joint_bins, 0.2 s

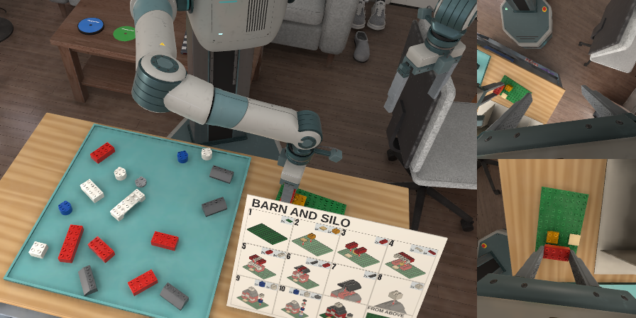R joints 98 11 -109 89 -82 73 21, 613 13 57, 0 0 -100, 81 -58 0, 63. L joints 114 55 -93 106 108 -102 61, 549 330 288, 0 0 -100, -15 99 0, 128. Torso joints 615. Base. Camera 1213 -349 1064, -58 20 -79, 26 96 6

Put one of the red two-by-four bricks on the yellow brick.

126 128 127 128 126 127 128 105 128 128 128 128 128 128 128 255 128 128 128 128
